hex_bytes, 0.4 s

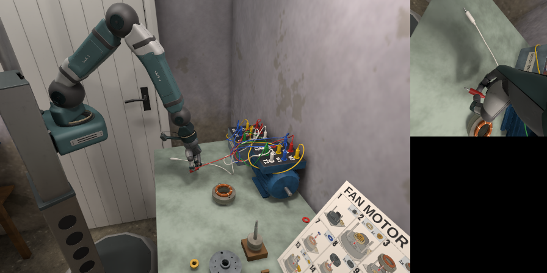R -57 593 775, 12 78 -61, 31 55 77, 0, tips 18 35 106, 19 55 108, 6 45 63. Base. Camera 657, -2 49 87, 100 3 0

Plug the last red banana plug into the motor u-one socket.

55D80B5BE7BA72F7FAFFF800800800800800800800800800800800800
